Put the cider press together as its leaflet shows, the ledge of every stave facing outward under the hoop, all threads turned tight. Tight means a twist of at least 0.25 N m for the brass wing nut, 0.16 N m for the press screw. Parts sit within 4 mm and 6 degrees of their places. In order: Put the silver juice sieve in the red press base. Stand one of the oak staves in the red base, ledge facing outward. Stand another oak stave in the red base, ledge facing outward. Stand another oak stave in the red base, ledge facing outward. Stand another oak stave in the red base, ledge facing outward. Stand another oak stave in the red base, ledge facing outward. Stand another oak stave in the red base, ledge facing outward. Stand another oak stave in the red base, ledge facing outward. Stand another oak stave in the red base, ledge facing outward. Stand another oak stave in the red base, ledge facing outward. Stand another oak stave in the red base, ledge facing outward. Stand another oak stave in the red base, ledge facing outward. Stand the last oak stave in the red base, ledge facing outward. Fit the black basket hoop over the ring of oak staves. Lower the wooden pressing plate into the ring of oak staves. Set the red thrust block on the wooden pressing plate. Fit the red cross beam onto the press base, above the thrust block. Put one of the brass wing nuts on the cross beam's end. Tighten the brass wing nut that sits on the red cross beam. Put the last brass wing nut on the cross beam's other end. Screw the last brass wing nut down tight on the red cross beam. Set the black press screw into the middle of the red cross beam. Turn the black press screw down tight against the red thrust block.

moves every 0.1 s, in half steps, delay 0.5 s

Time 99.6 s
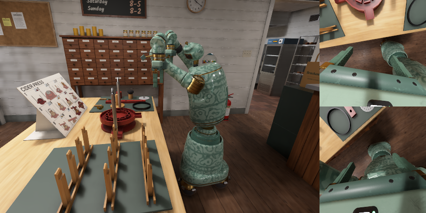C521 R519537563500600501526499596110e539500630 L498548464500600499527501596110e496520532

hold
R503494501 L502494499
R504482500e511482498 L504482500e505488497
R506468498501500502500e518464495 L506468498501500502500e509476496
R508456497e522454493 L506456498e514466496
R505448497e523452492 L504448500e517458496
R500450500e521454491 L502450499e518458498
R498458501e517458496 L500458500e515462497
R500458500e516458495 L500458500e513464499
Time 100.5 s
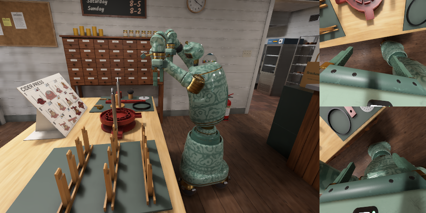C521 R519533563500600501526499596110e542496629 L499544464499600499527501596110e497517531

R502458499e516458495 L500458500e513464499
R502460499e514460496 L502460499e513466499
R500460500e512460497 L500460500e512466500
R498458501e514458496 L498458501e513464499
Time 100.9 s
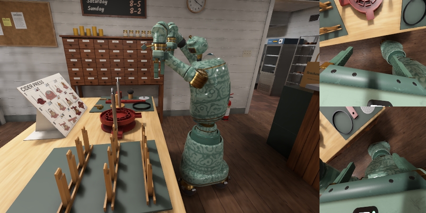C521 R520522563499600501526499596110e546486627 L499533464499600500527501596110e501507530

R498458501e514458496 L500458500e512464500
R498462501e511462498 L500462500e510466501
R498472501e506466501 L498472501e506474501
R498488501499500498500e501480502 L498486501499500498500e501488502
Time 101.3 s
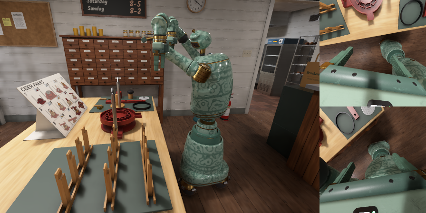C521 R520513563500600501526499596110e550476626 L499524464499600500527501596110e504499530

R498498501 L498496501
L498500501
hold
hold
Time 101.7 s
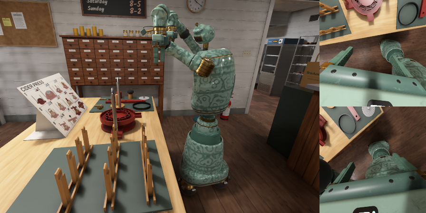C521 R519505563499600501526499596110e552468625 L499516464499600500527501596110e506492529

hold
L502498499
L502498496498498501500
L509494492497498499500
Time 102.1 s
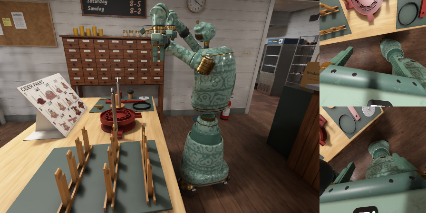C521 R518505563500600501527499596110e551467625 L498516464500600499527501596110e506492530

L515492486494496499500
L517490482492494498500e491512489
L522486479489494498500e488516484
L526482474488492496500e487514480
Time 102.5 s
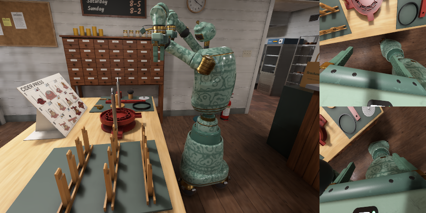C521 R519505563500600501526499596110e552467625 L499516464500600498526502596110e506492529

L532480472485490495500e486516478
L538476471482490495500e486518478
L543472470480488494500e485522476
L545466474477486491500e483528473
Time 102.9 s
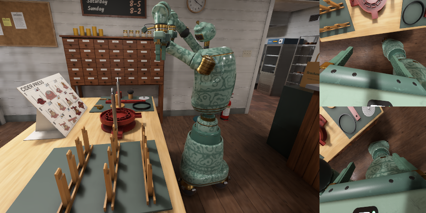C521 R519505563500600501526499596110e552467625 L503513459502600492522508597110e504494527

L547462477475486487500e483530466
L550458482472486487500e482536464
L555452489470484486500e483536463
L553448497466484484500e484542460
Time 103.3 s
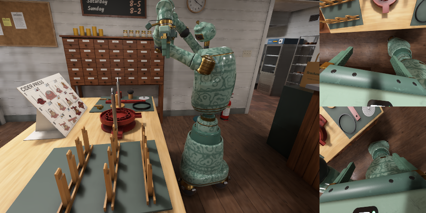C521 R519505563500600501526499596110e552467625 L510509454506598480516519597110e501498522

L550444508464484481500e486542456
L546442520463482476500e488546455
L541442531462482474500e490548452
L533442543458482472500e494550449
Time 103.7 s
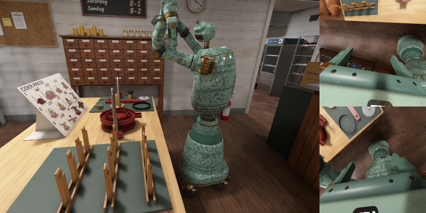C521 R519505563500600501526499596110e552467625 L521499449518590461507538592110e497505515

L524446556456482469500e498552452
L513452568456482464500e501556447
L501462580455482463500e505556442
L490474587455482460500e510556441
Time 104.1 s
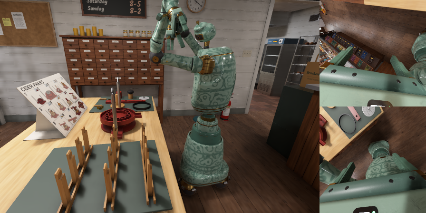C521 R519505563500600501526499596110e552467625 L531486454538571441504562578110e494515505

L475484590455484455500e514554441
L450474575457496440500e518542439
L418454550466510417500e520522439
L395446544474502400500e523508435
